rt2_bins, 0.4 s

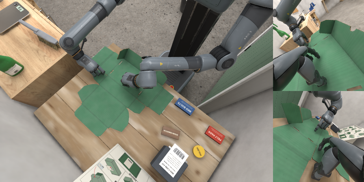R 609 -231 7, 0 14 -99, -3 99 14, 28, tips 18 16 108, 27 77 109, 6 44 75, -13 40 67. L 534 -27 18, 1 0 -100, -21 98 0, 46, tips 16 -5 123, 28 -91 125, 6 -44 72, -13 -41 64. Base. Camera 733 212 754, -24 -24 -94, -67 75 -2

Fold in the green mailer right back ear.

0 128 134 126 128 128 128 182 128 128 128 128 128 128 128 128 128 128 128 128 128 128 128 128 128 128 133 128 129 128 128 128 128 128 128 128 128 128 128 128 128 128
